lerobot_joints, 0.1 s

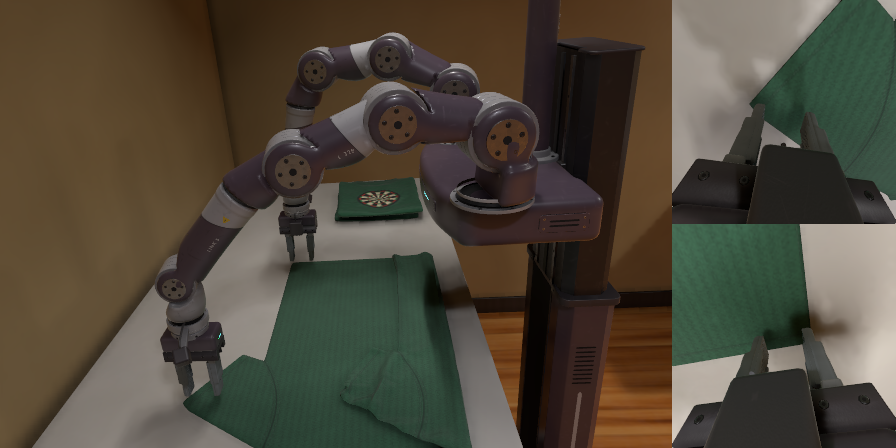R joints 9 60 24 83 1 13 -100, 455 -250 39, 1 0 -100, 100 -1 1, 41. L joints 7 77 20 40 0 42 -97, 577 253 39, 1 1 -100, -100 0 -1, 44. Torso joints 833. Base. Camera 245 965 657, 8 -91 -40, -100 -5 -8
{"right_j1.pos": 9.0, "right_j2.pos": 60.1, "right_j3.pos": 23.5, "right_j4.pos": 83.1, "right_j5.pos": 1.0, "right_j6.pos": 12.7, "right_j7.pos": -99.5, "right_grip.pos": 44, "left_j1.pos": 7.0, "left_j2.pos": 76.8, "left_j3.pos": 20.3, "left_j4.pos": 40.1, "left_j5.pos": -0.5, "left_j6.pos": 42.4, "left_j7.pos": -96.8, "left_grip.pos": 47, "t1.pos": 833.3, "forward.pos": 0.0, "left.pos": 0.0, "turn_left.pos": 0.0}

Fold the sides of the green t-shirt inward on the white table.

{"right_j1.pos": 9.2, "right_j2.pos": 61.9, "right_j3.pos": 23.5, "right_j4.pos": 81.6, "right_j5.pos": 1.0, "right_j6.pos": 12.3, "right_j7.pos": -99.6, "right_grip.pos": 44, "left_j1.pos": 6.9, "left_j2.pos": 79.3, "left_j3.pos": 19.4, "left_j4.pos": 38.4, "left_j5.pos": -0.4, "left_j6.pos": 42.4, "left_j7.pos": -96.7, "left_grip.pos": 47, "t1.pos": 833.3, "forward.pos": -0.1, "left.pos": 0.0, "turn_left.pos": 0.0}
